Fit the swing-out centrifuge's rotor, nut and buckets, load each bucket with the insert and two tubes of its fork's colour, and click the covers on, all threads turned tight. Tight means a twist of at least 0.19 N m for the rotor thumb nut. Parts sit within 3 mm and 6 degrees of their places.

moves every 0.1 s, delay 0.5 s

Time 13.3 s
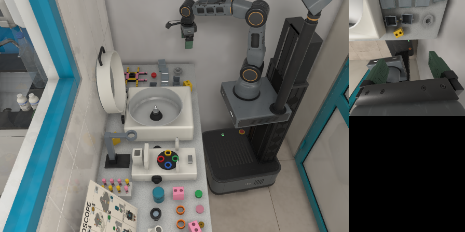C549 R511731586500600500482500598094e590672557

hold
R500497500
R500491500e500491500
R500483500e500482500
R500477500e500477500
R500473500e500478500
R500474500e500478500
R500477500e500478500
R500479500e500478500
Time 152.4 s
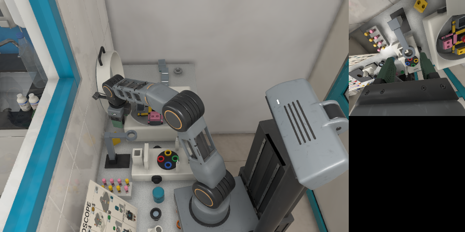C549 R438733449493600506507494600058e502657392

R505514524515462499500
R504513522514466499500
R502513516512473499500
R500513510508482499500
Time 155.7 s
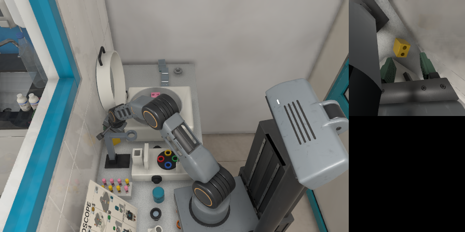C549 R416780469468592524417460540058e481683413

R499505501499506498500
R499502501
R500501500
hold
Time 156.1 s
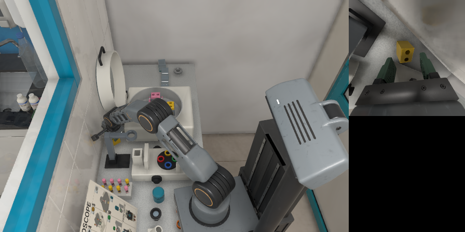C549 R415786471479594526424467556058e477689414

hold
R500501501500502499500
R499502502499505498500
R499504503499507496500
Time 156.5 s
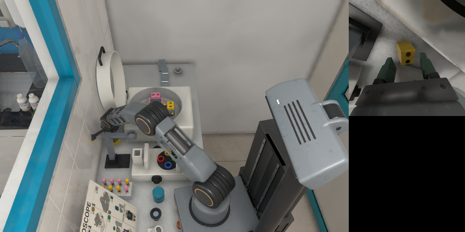C549 R415788471483595526428470562058e475691414

R498506504499509495500
R498507504500510495500
R498507504500510495500
R498508504500509496500
R498510504500507497500
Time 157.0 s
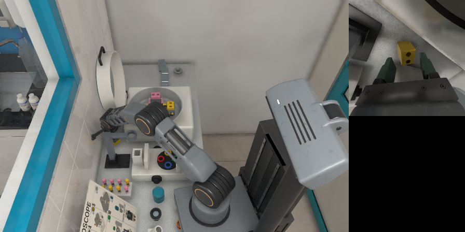C549 R415789472486595526430472566058e474693414

R498510504
R499509503
R499506502
hold
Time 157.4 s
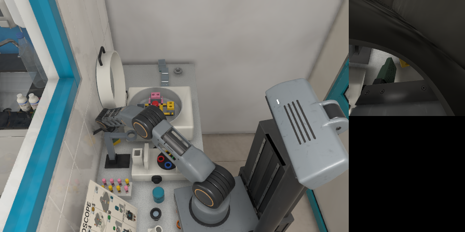C549 R414792474497596527438477575058e471700415

hold
R500499500500500500460
R500500500500500500460
R500500500500500500460
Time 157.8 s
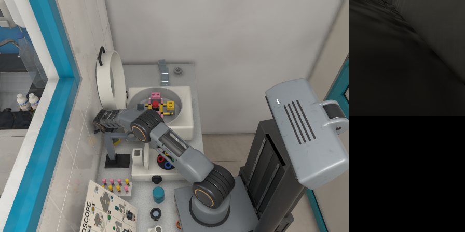C549 R413796475500596526441478578058e470705416

R500500500500500500460
R500499500500500500460
R500500500500500500490
R501504500500500500490
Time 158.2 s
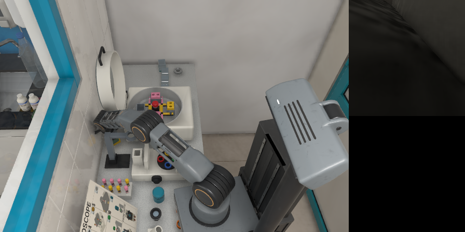C549 R413796475500596526441478578052e470705416

R500504500500500500490
R500504500500500500490
hold
hold
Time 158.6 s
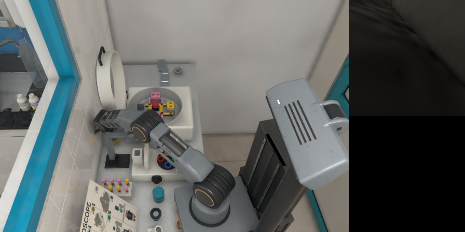C549 R413795475499596526441478578037e470704416

hold
hold
R501504500501500500522
hold
hold
R500504501
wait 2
R501495499
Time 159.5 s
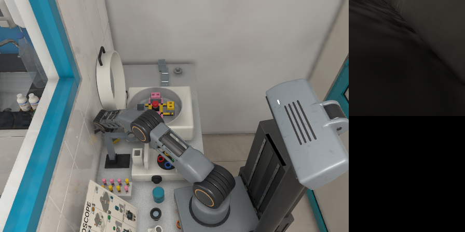C549 R413796475499596527441478578044e470704416

R502488497
R502483496
R502484496
R502489497
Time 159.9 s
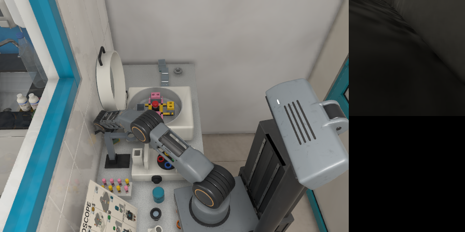C549 R413796475500596527441478578059e470704416

R501495498
hold
hold
hold
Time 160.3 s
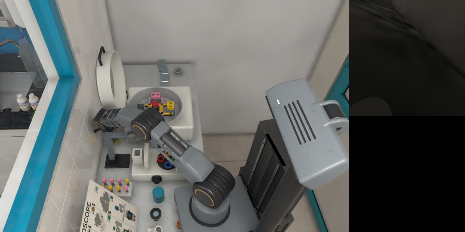C549 R414790474499596527441478578059e471699415

R500504501
R499509502
R498512503
R498512503499500500500
R499511503
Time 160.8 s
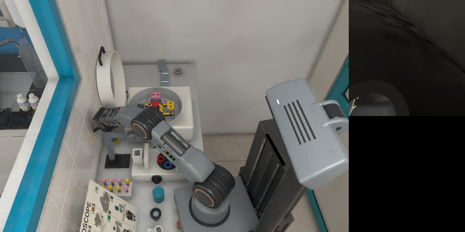C549 R414789473500596527441478578059e471698414

R500510502
R499505501
hold
hold
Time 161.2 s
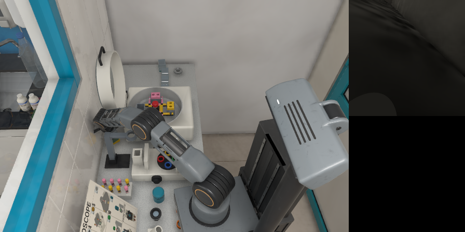C549 R414793474500596527441478578059e471702416

R500500500500500500460
R500500500500501500460
R500500500500501500460
hold
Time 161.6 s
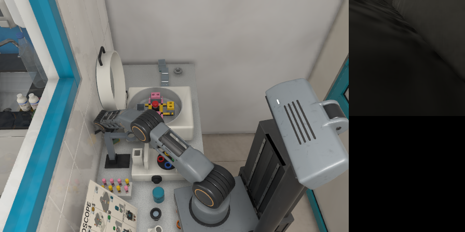C549 R413796475499596526441478578059e470704416

R500500500500500500460
R500500500500500500460
R500501500
hold
hold
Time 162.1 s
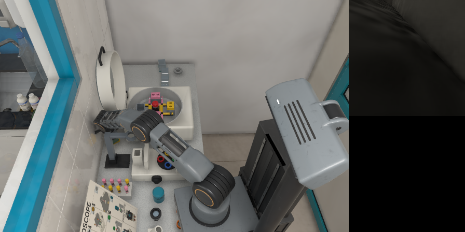C549 R413796475500596526442478578045e470704416

hold
hold
R501497499500498500500
R501491497500496501500
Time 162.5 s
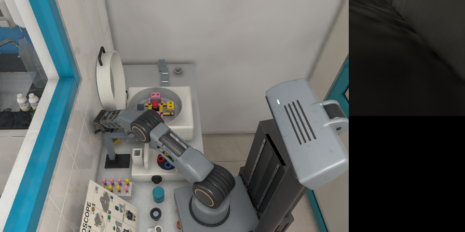C549 R413796475500596526442478578038e470704416

R502487496500493503500
R503486495500490505500
R503486494500486507500
R503485493501483508500
R503483493502481508500
R503480495503480508500
R504479496504482507500
